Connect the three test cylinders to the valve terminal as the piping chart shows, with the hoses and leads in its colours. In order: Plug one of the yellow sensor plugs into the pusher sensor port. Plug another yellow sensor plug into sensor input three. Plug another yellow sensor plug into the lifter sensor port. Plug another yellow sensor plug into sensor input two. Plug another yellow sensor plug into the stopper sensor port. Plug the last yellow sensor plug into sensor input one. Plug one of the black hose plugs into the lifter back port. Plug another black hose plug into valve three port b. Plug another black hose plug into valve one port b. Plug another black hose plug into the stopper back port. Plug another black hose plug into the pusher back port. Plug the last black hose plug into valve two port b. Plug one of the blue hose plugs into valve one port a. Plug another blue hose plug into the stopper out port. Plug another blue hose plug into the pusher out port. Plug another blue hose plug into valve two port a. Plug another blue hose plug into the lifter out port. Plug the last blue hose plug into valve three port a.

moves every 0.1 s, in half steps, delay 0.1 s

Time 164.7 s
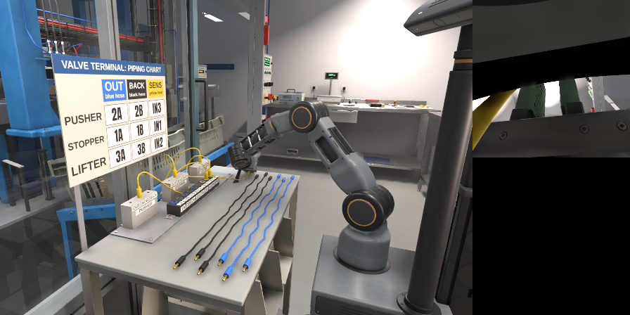C515 R520595572531552580406501535019e558525484

R502506505
hold
hold
R500502500500500500481
hold
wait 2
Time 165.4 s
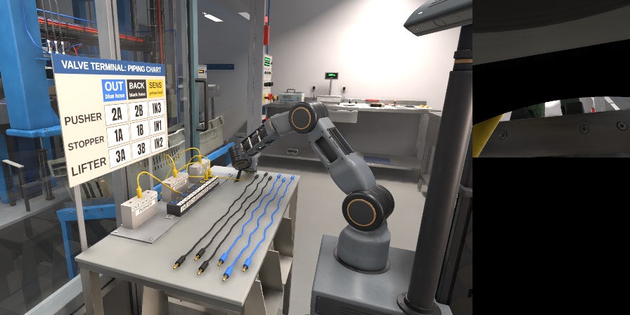C515 R521596573531552580407501536013e558525484

hold
hold
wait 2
R502490501493500501500
R502478501487502505500
R503466499478506510500
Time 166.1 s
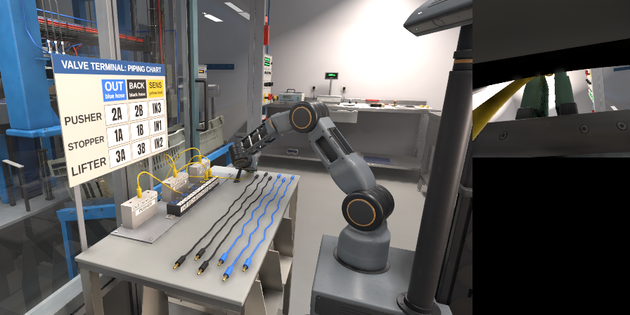C515 R521594573530556577407501536011e559524484

R503458499471510512500
R504452500468516515500
R505446498464520520500
R504446495463522521500
R506448492465526522500
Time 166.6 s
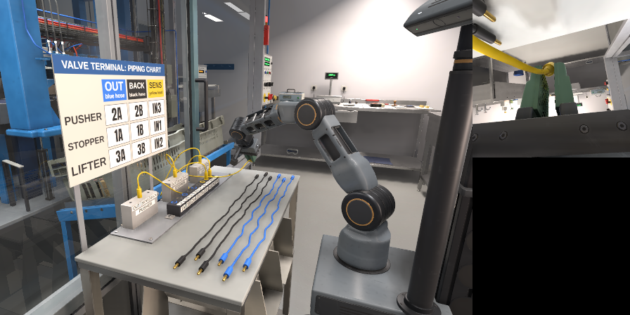C515 R522580572529581550413500550011e563523485

R505452487467528521500
R506452485468528524500
R508454482470530524500
R508456475472534525500
R507460468477536525500
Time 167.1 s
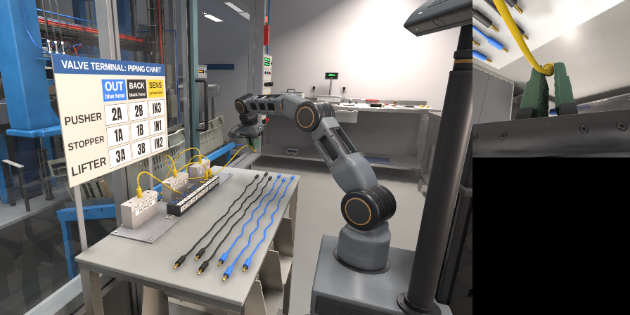C515 R523567568518597517431500572011e564526491

R506460464478536526500
R503460456480536526500
R504462448482536527500
R502466438487538527500
R500466433489540526500
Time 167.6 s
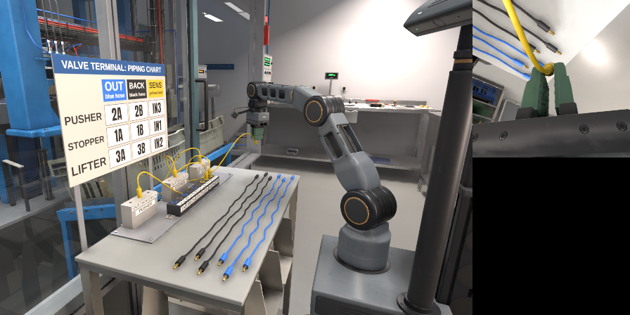C515 R524557554495600498460500592011e572518485

R498468426491540527500
R496468420494540526500
R495470413494542524500
R489474411497542523500
R486476410500542522500
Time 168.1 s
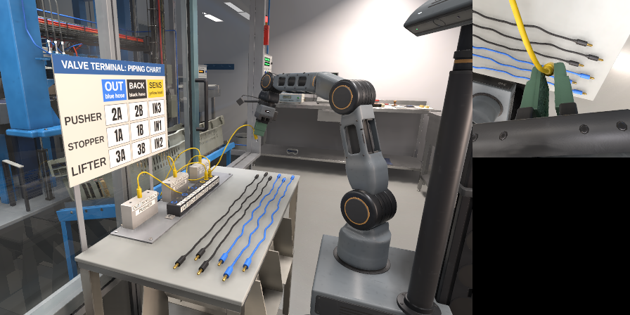C515 R523549532471596500499500600011e586507463

R483478411500544520500
R478480413503544519500
R472484417504544517500
R465488429505546515500
R453492441504546512500
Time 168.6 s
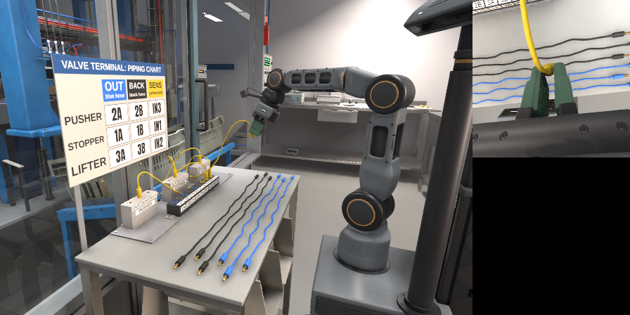C515 R516544509459589519541499591011e601506445

R433500459504542510500
R414512477503536508500
R401524498502518505500
R399534514501496503500
R402546527501476503500
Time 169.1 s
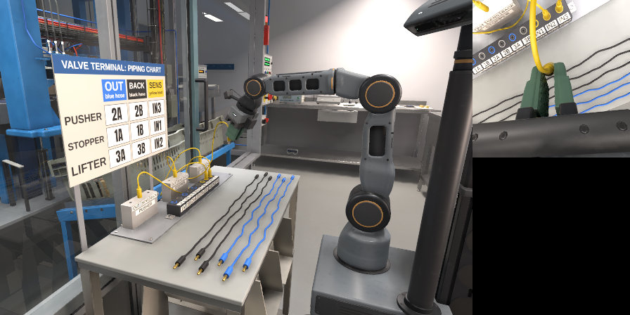C515 R493548504460586531560499580011e589506452

R412556530499464502500
R428572528499464502500
R444586525501468503500
R467586517502478501500
R487578510500490500500
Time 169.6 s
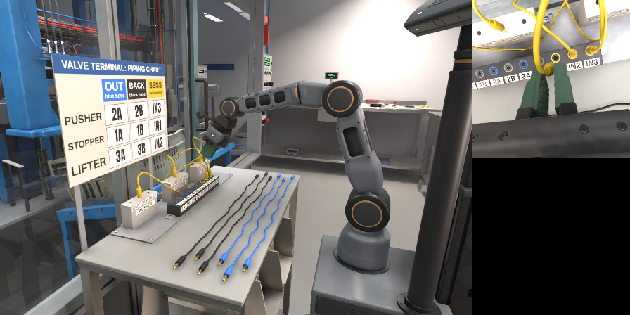C515 R475568510452586518535499594011e572510461

R498564504
R501550503
R502534501
R502524501
R502512501
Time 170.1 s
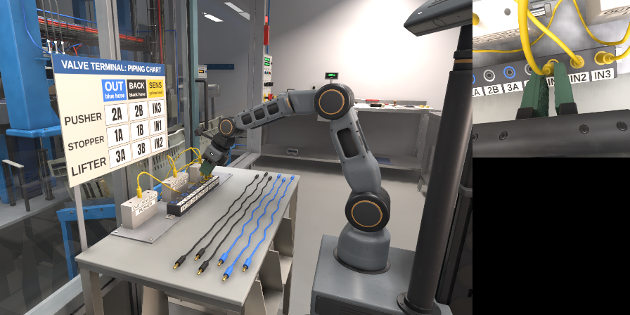C515 R475581510452586518534500594011e569511463

hold
R500500500
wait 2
R500506500
R499512502500498500500
R499514502
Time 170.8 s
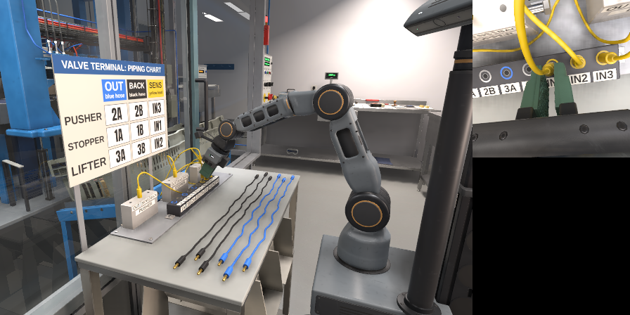C515 R475583510452586517533500594011e569512464

R500514500
hold
hold
hold
R500512500
R500518500
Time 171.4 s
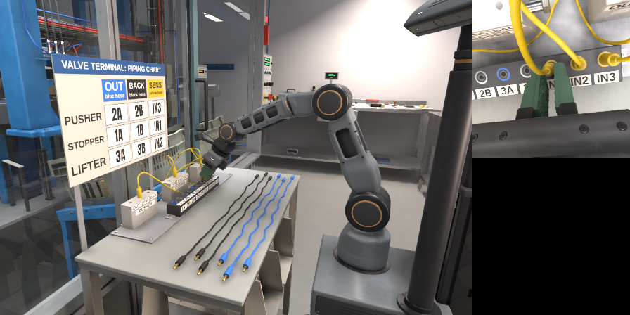C515 R475584510451585518533500594011e568512464

R500524500
R500526500
R500526500
hold
R500508500
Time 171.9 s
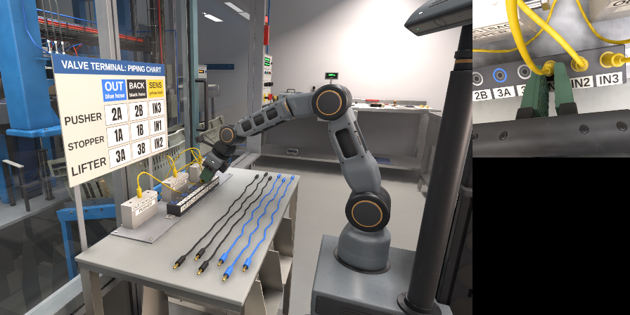C515 R475586510450585518533500594011e568512464

R500498500
hold
R500496500
hold
hold
R500498500500500500510
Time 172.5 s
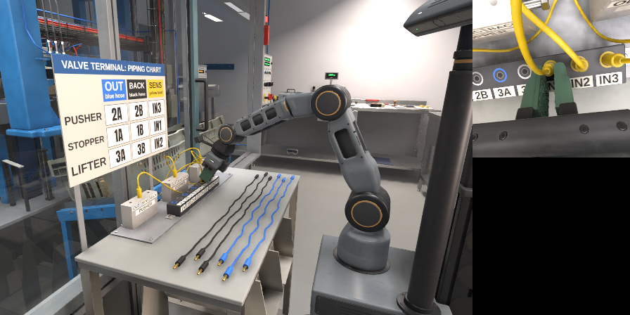C515 R475586510452586517533500594011e568512464

R500498500500500500508
hold
hold
hold
hold
R503494497
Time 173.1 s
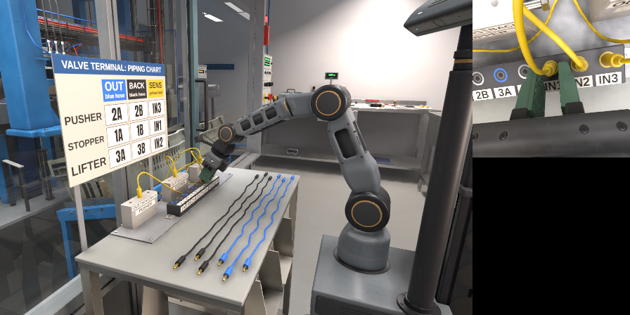C515 R474586510452586517533500594019e568512464

R510480496
R520462493499496497500
R529444493498492490500
R538428492494488482500
R545418495493480475500
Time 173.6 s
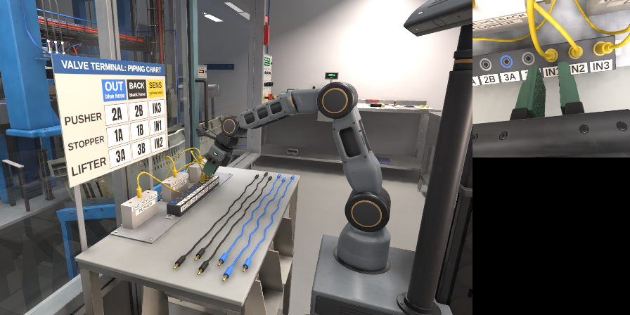C515 R480576509455588514529500596019e574510461

R548418500493474469500
R545428506493472465500
R542444513493470465500
R540458519498468464500
R536470524499468465500
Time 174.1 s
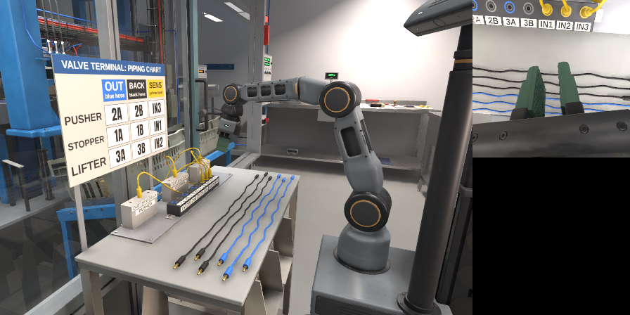C515 R492557510481598501504500600019e571511465

R534478527501468466500
R534486534503466467500
R532492533505466467500
R531500535508466466500
R531504535510466470500
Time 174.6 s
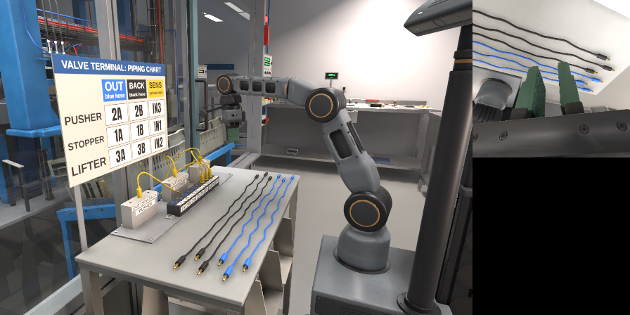C515 R501552518512599503472501596019e564516471

R529510534512466470500
R529514534514466471500
R527518533516464472500
R528522531518464473500
R527526529520466474500
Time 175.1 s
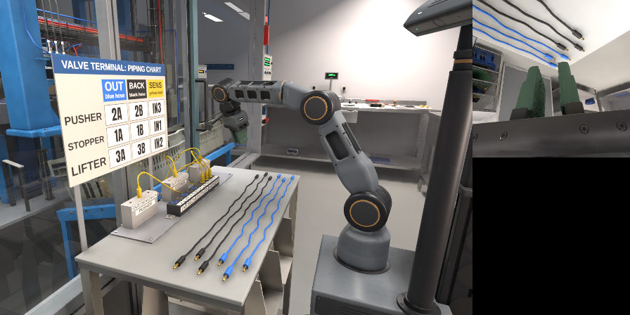C515 R509555528534591523442501582019e563516470

R526532526521466476500
R525538523523466477500
R524544521524466480500
R522552520526468480500
R520556519527468481500
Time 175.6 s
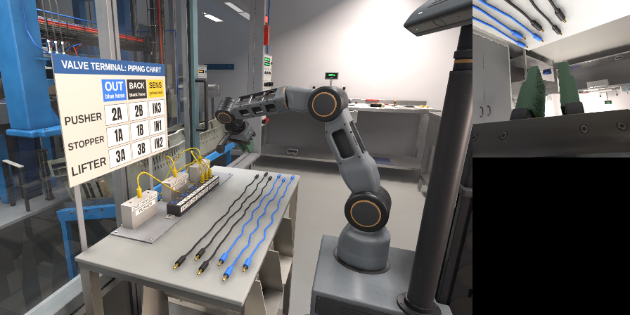C515 R516566535540574553419501559019e568512465

R518560520526468485500
R516556520524472488500
R512550518521478491500
R507540514516482494500
R505526509510488496500
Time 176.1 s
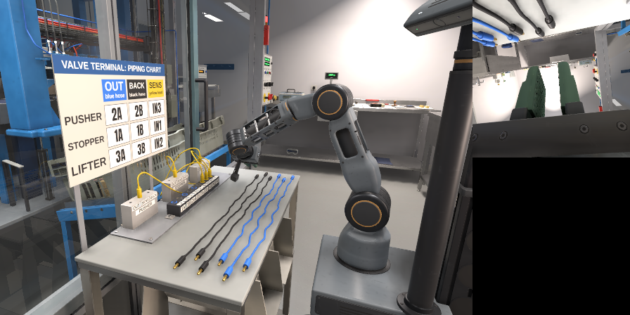C515 R521581540531555578407501537019e569512465

hold
R502502501
hold
R500500500
R500508504
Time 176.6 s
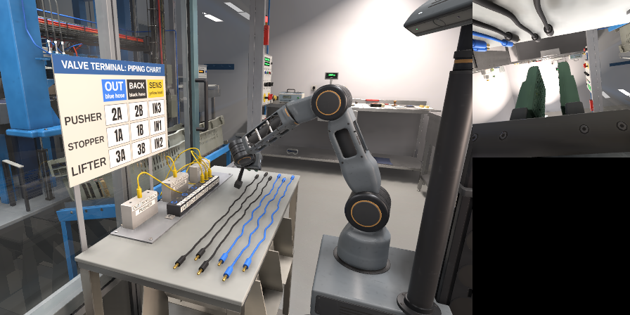C515 R521584541529552580406501533019e568512465

R500524515
R501538524500502500500
R504542528
R508536527
R511528526
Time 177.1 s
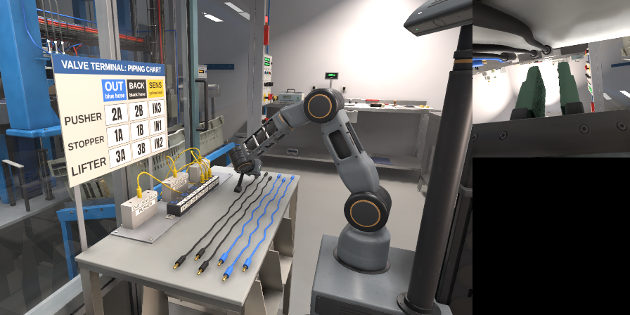C515 R522593547530552580406501534019e564515470

R511518526
R515508526
R515504521
R513504516
R506504511
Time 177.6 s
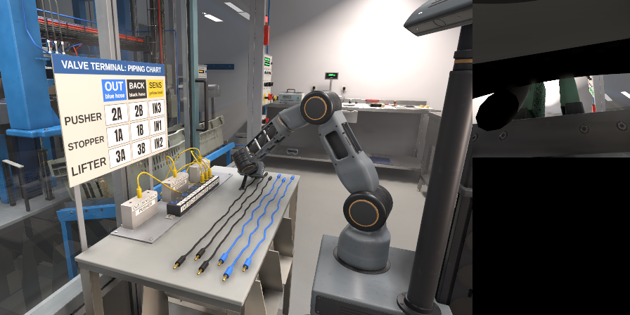C515 R526595553530552580406501534019e563517473

R501504507
R501504503
hold
hold
R500502500500500500481
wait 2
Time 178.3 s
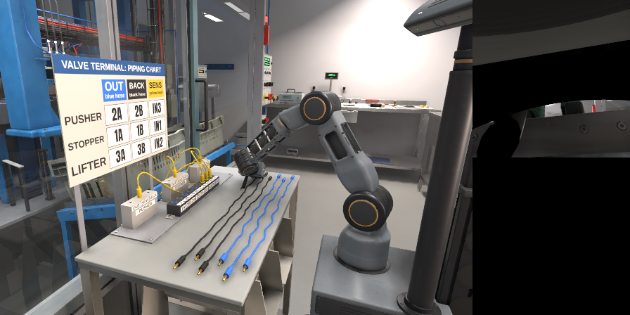C515 R526596554530552580406501534019e563517474

hold
hold
hold
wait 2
R499486497492502503500
R499470493487504505500
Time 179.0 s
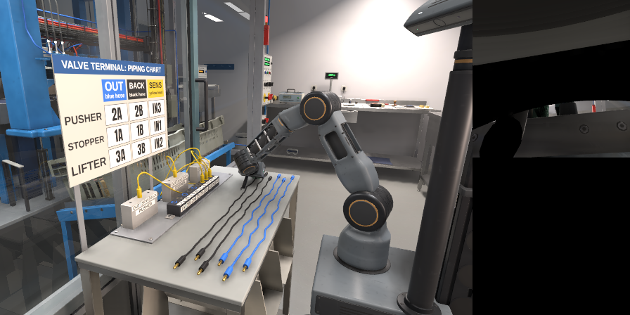C515 R526596554530553580406501534011e564516473

R496458490482510508500
R489452489476516510500
R484446487473524513500
R478444484472530514500
R474448485473534517500
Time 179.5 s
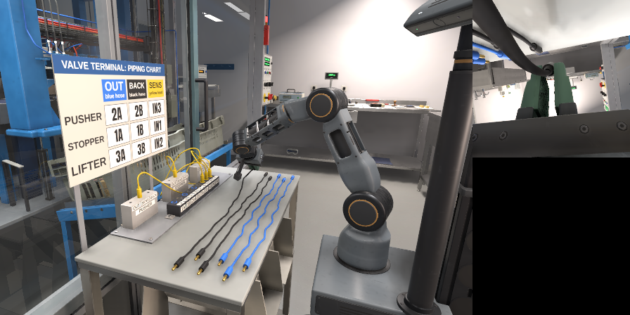C515 R523583551535570562412501548011e567515472

R472454484474534520500
R471458486474534520500
R472458488476534520500
R471464492480536522500
R469466491482536523500
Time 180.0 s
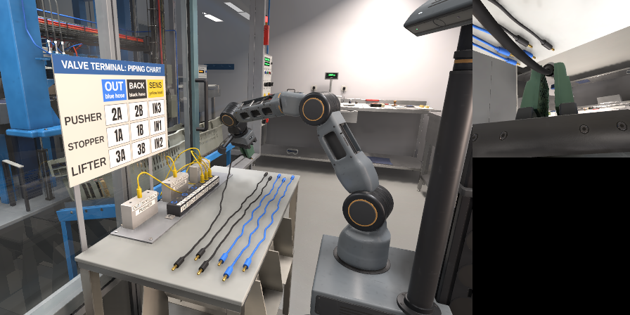C515 R515570547535588531432501574011e562519478

R468468493483534525500
R467470495485534526500
R467474497485534526500
R463478500486534529500
R462478502490534530500
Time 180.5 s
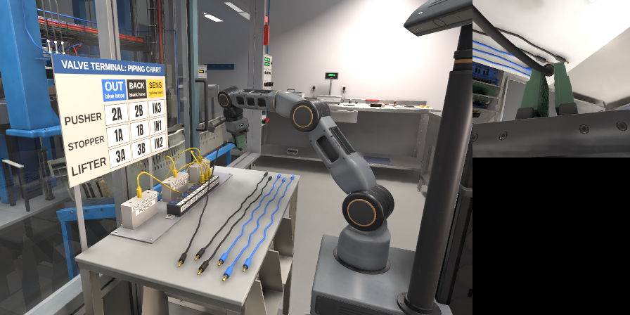C515 R506562545518598508460500592011e557526485

R461480501491534531500
R457484504493534532500
R456486508495534533500
R453490509497532533500
R450492510499532534500
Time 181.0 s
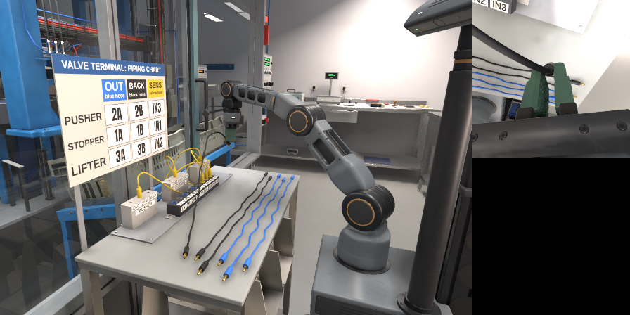C515 R494557546489599499492500600011e557528488

R447496513501532535500
R444500516503532534500
R439508522506532533500
R435518525508532532500
R448534522507526525500
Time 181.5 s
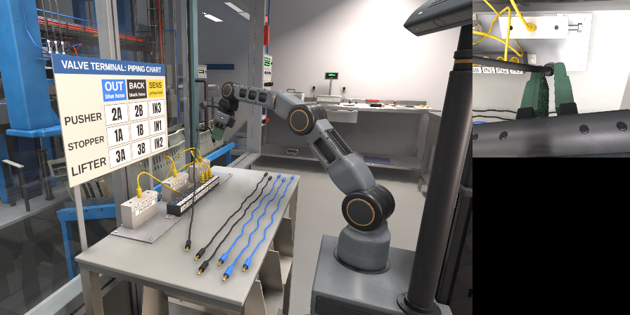C515 R478558551460591509523500597011e557528487

R465548516506516518500
R483550510505508509500
R495544502
R501534498502500501500
R501524498
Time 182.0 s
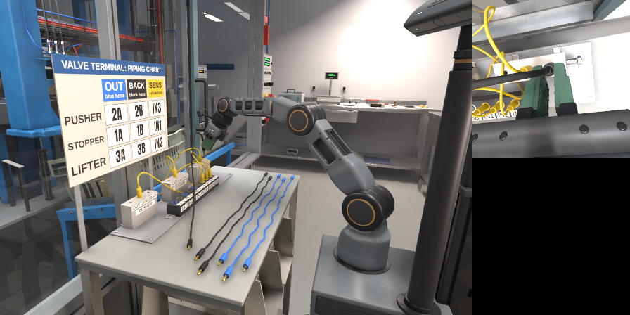C515 R472569554452586517534500594011e557527486

R500512500
hold
hold
hold
hold
R500508500
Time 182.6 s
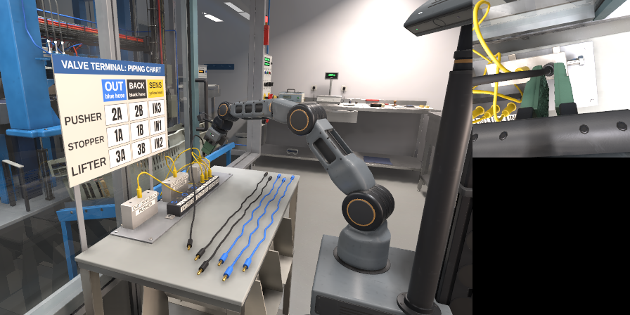C515 R472572554452586517534500594011e557527486

R501514498498500499500
R500516500
R502514501
R500510500
R500506500501500498500
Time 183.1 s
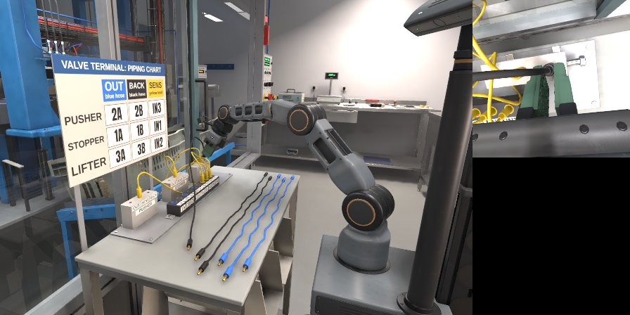C515 R472575554452586517534500594010e557527486

hold
hold
R500516500
R500528500
R500538500
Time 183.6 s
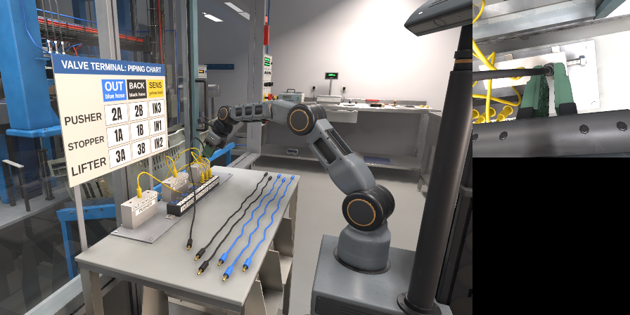C515 R472576554452586518534500594010e557527486

R501540498
R500540500
R500528500
R500514500
R500500500
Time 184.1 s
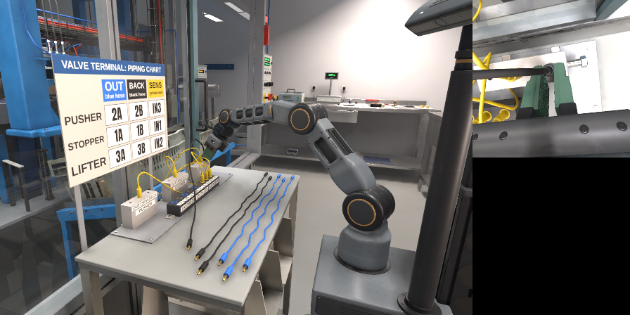C515 R472578554451585518534499594010e557527486

R498498499
hold
R498498499
hold
R500498500499500502510
R500498500499500502509
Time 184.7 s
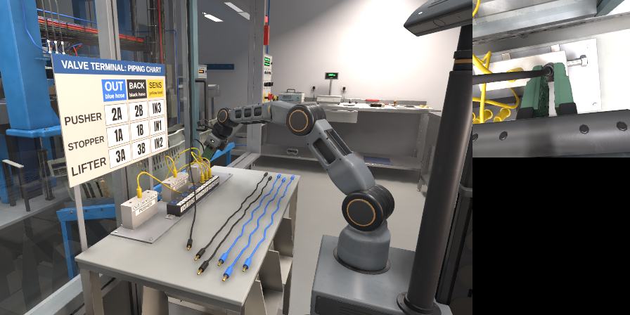C515 R472578554453586517534500594010e556527486

hold
hold
R503498499
R509488495501500498500
R519476491499500497500
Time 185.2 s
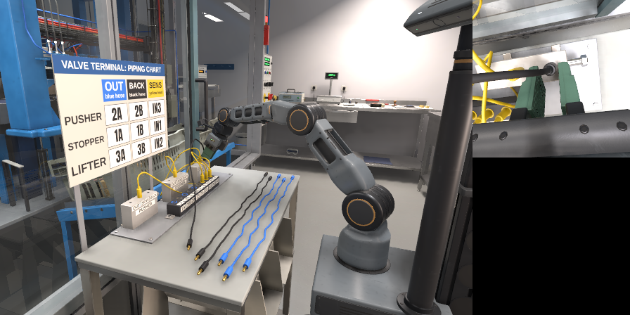C515 R473576553453586517534500594019e557526486

R534460480498502495500
R547448470497504492500
R560442455496508490500
R570440447495510485500
R574440437492510482500
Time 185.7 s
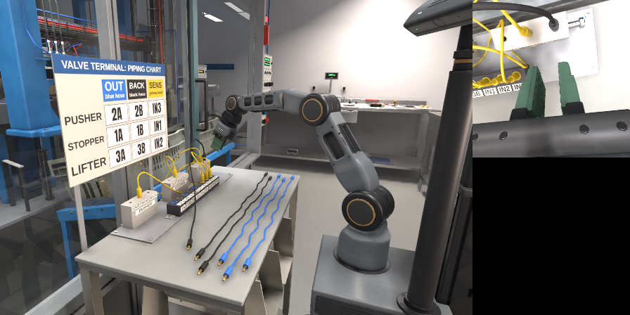C515 R487563543461590517539500592019e567516476

R571444432491510481500
R569448427489512480500
R567450422488514478500
R562454418487518475500
R557460411485520474500
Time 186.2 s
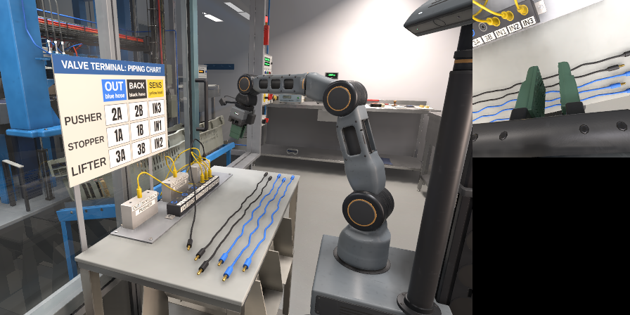C515 R506548523480597511550500587019e579508463

R549466403481522473500
R539470395479524472500
R526480392476526470500
R513488386473528471500
R499500389470530472500
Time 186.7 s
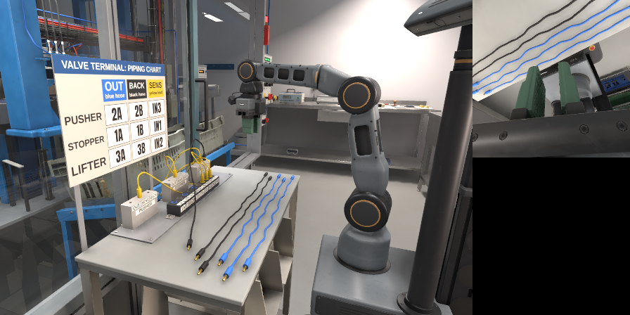C515 R515541495506600493569501572019e584507456

R487508391470530472500
R473520393470530474500
R462530398468530478500
R453540405465530479500
R446546411466530482500
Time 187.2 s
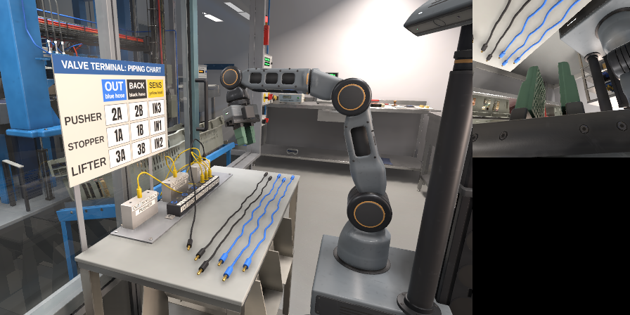C515 R507547466522590462587500550019e576508456

R441554419467528486500
R435560427468526489500
R429566436470524490500
R429570442472524490500
R429572447471524492500
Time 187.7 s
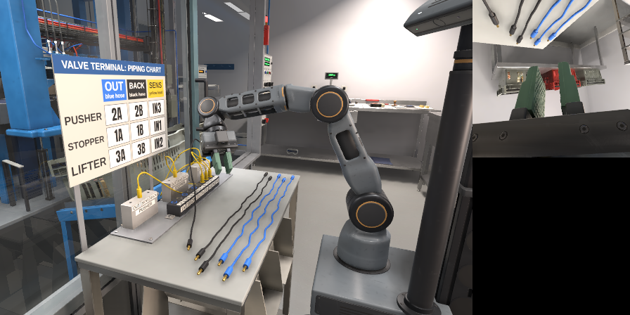C515 R490564447519572434596500528019e561514458

R430574454470522494500
R436570461473520497500
R444560468477518499500
R455548477481516499500
R468536484486512498500
